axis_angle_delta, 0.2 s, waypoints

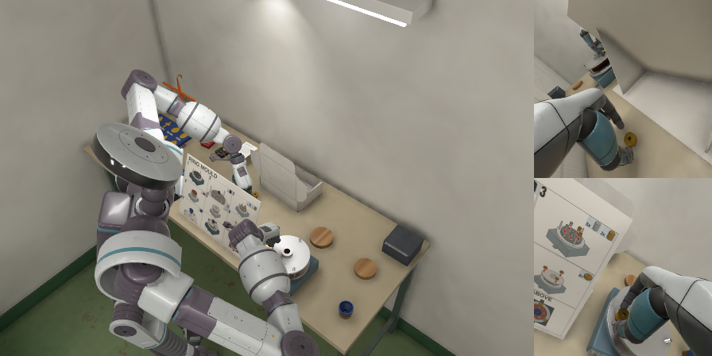R 402 127 936, 0 2 -100, 77 64 1, 13, tips 23 35 154, 23 82 155, 9 55 88. L 315 476 845, 0 0 -100, -42 91 0, 25, tips 21 -26 153, 22 -89 155, 9 -54 93. Base. Camera 388 -939 2440, 2 69 -72, 100 -7 -4

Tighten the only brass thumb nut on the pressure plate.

right position: 0.0 0.0 0.0; rotation: -0.78 0.38 -0.50 0.1; gripper: 1.7; thumb: -0.5 -0.3 -0.1; index: 0.4 0.2 -0.1; middle: 0.0 0.0 -0.1
left gripper: 2.5; thumb: 0.0 0.0 0.0; index: 0.0 0.0 0.0; middle: 0.0 0.0 0.0
base: 0.0 0.0 0.0
